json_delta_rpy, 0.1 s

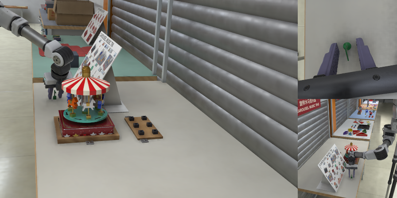R 557 276 19, -12 49 -86, 97 24 0, 32. Base. Camera 486 -1218 509, 30 90 -31, 95 -29 7

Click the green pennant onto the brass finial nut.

{"arm": {"grip": 0.00}}
